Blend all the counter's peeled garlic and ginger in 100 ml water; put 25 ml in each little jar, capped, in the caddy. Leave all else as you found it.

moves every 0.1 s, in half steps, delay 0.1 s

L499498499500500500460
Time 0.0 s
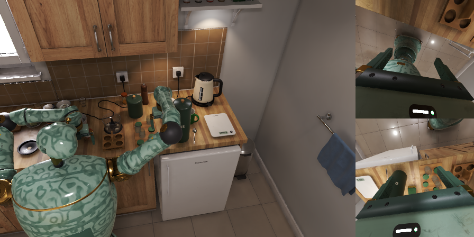C542 R486741503500600500403500474110e497683432 L376758480500600500597500526110e307701463

L473482512504500499460
L433456531510502499460
R497498497 L402434545516504499460
L395430546518504499460
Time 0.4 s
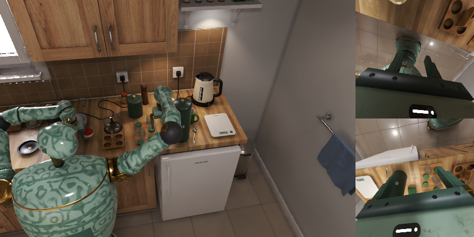C542 R486741503500600500403499474110e497683432 L365750485501600506597498524030e297697457

L394428549518502499471
L396428551517502500500
L394428549517504500500
L393428548517504500500
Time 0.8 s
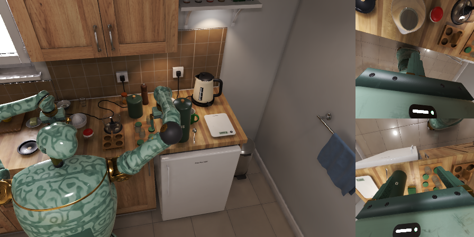C542 R486741503500600500403499474110e497683432 L343736495502598518597494522000e283692446

L393426550520502500500
L394428549518502502500
L422446537513502502500
L463474516
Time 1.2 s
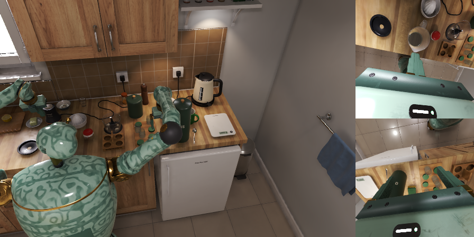C542 R486741503500600500403500474110e497683432 L323722505503596529598491519000e276690437

L493494504503500500500
hold
hold
hold
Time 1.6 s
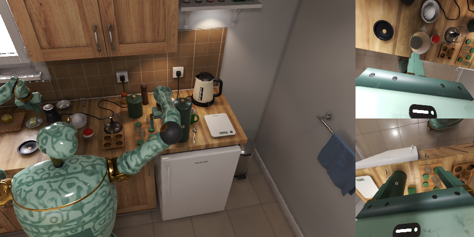C542 R486741503500600500403500474110e497683432 L322722505503595530598491519000e275691437

hold
hold
hold
L499498499500500500540
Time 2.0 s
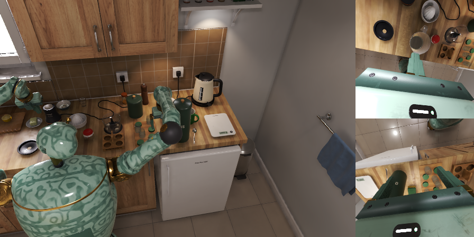C542 R486741503500600500403500474110e497683432 L322722505503595530598491519000e276691437

L499498499500500500540
L500500500500500500540
L500500500500500500540
L500500500500500500533
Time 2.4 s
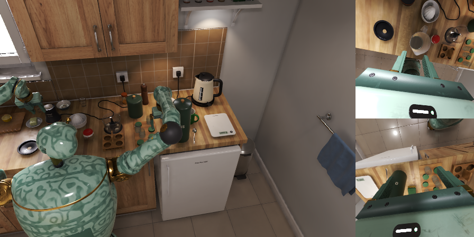C542 R486741503500600500403500474110e497683432 L322722505503595530598491519072e276691437

hold
hold
hold
hold
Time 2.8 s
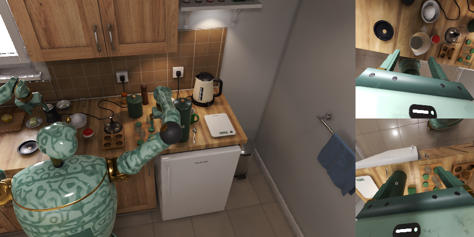C542 R486741503500600500403500474110e497683432 L321722505503595530598491519075e276691437

hold
hold
hold
hold
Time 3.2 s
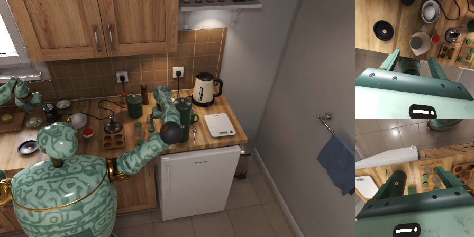C542 R486741503500600500403500474110e497683432 L321722505503595530598491519075e276691437

hold
B500501495
B501501487
B502502476
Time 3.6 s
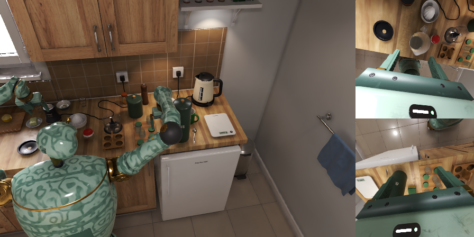C542 R487741501500600500403500476110e497683430 L323722506503595530598491517075e276691438

B503503466
B504505457
B504505449
B505506442
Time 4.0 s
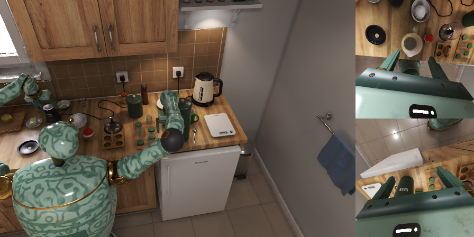C542 R497741490500600500401500487110e499683418 L335722514507595529599491506075e280691452

R501498499 B506507434
L501498499 B506507429
B506507423
B507508419
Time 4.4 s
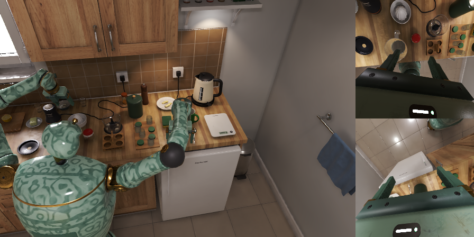C542 R511741467500600500400500507110e498683397 L357722524512595527599491486075e291690474

B508508416
B507508416
B507508416
B507508417
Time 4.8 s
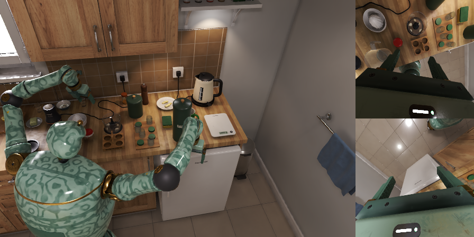C542 R522741437499600500405499532110e491683371 L386722530519596523592491462075e310690497

B507508419
B507508423
B507508426
B506507433
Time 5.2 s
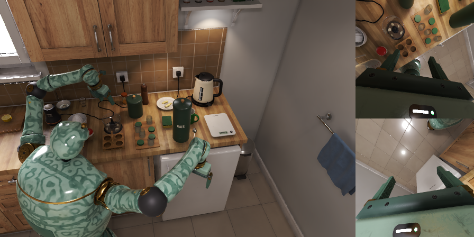C542 R524741408500600500415499552110e480683351 L413722528523596518581491442075e331690514

B505506440
B504505447
B504504456
B503503465
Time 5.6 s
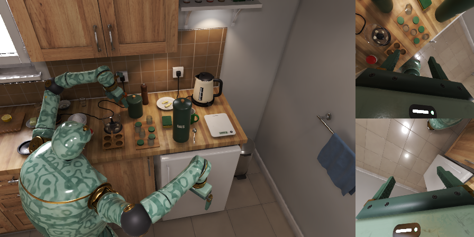C542 R522741387500600500424499565110e470683338 L431722524526595514571491430075e348690523

B502503474
B501502484
hold
hold
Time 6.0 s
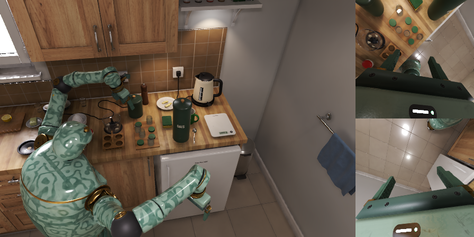C542 R521741380500600500428500569110e466683334 L437722522527595513567491426075e354690525

B500500500
hold
hold
hold
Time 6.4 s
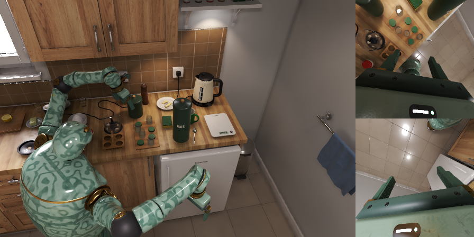C542 R521741380500600500428500569110e466683334 L437722522527595513567491426075e354690525

hold
hold
L459516526492466497472
L417534555485430495500
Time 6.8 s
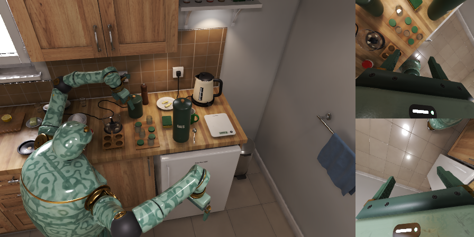C542 R521741380499600500428499569110e466683334 L435723523526596513573490432068e352691526

L394544572480414494500
L394542569480412494500
L397542566480412494500
L398542568483412494500
